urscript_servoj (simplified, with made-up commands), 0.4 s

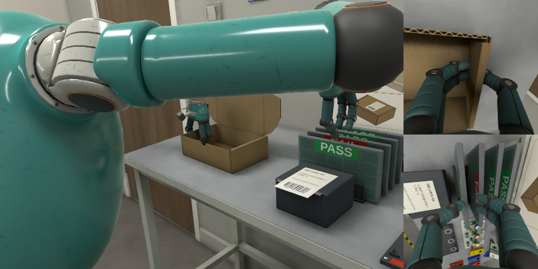R joints 73 79 -47 103 82 -84 41, 535 -336 956, 25 1 -97, 97 0 25, 20, tips 0 -19 146, 12 18 147, -12 18 147. L joints 81 43 -65 88 -109 96 150, 518 145 824, 0 14 -99, 0 99 14, 3, tips 0 12 144, 12 -8 143, -12 -9 143. Torso joints 451. Base. Camera -136 -675 1192, 61 73 -31, 75 -66 -9
right: servoj([1.2767, 1.3843, -0.8287, 1.8018, 1.4358, -1.4651, 0.7198])
right: rq_move(215)
right: set_thumb([0.000, -0.019, 0.146])
right: set_index([0.012, 0.018, 0.147])
right: set_middle([-0.012, 0.018, 0.147])
left: servoj([1.4179, 0.7458, -1.1262, 1.5410, -1.8938, 1.6674, 2.6260])
left: rq_move(249)
left: set_thumb([0.000, 0.012, 0.144])
left: set_index([0.012, -0.008, 0.143])
left: set_middle([-0.012, -0.009, 0.143])
set_torso([0.451])
set_base([0.000, 0.000, 0.0000])

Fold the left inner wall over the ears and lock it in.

right: servoj([1.2780, 1.3844, -0.8284, 1.8021, 1.4363, -1.4663, 0.7200])
right: set_thumb([0.000, -0.019, 0.145])
right: set_middle([-0.012, 0.018, 0.146])
left: servoj([1.4152, 0.7427, -1.1304, 1.5360, -1.8974, 1.6653, 2.6256])
left: rq_move(254)
left: set_thumb([0.000, -0.014, 0.128])
left: set_index([0.012, 0.008, 0.135])
left: set_middle([-0.012, 0.005, 0.138])
set_base([-0.003, 0.000, -0.0001])
